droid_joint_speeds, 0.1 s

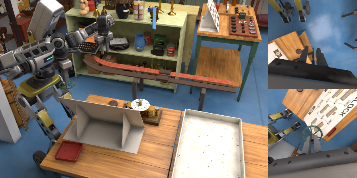R joints 133 33 -104 79 -56 107 -25, 440 -179 339, 0 1 -100, 95 -30 -1, 11. L joints 125 61 -89 115 120 -111 45, 330 250 272, 0 0 -100, 26 96 0, 28. Torso joints 305. Base. Camera 1313 -852 1049, -46 66 -59, 83 56 0

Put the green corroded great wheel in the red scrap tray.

[-0.16, 0.11, -0.11, -0.61, -0.32, 0.11, -0.47, 1.00, 0.01, 0.00, 0.01, 0.01, 0.01, 0.00, 0.01, 0.75, 0.000, 0.000, 0.000, 0.00]
